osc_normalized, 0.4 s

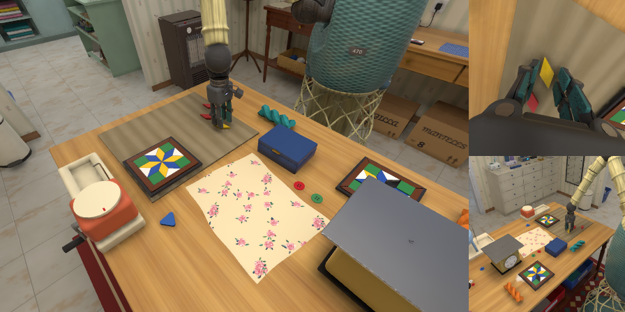R 548 -400 50, 0 0 -100, 96 -28 0, 37. Base. Camera 1185 -66 577, -64 -29 -71, -40 92 -1

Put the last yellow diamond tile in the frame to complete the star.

[0.000, -0.004, -0.092, 0.000, 0.000, 0.014, 0.35, 0.000, 0.000, 0.000]
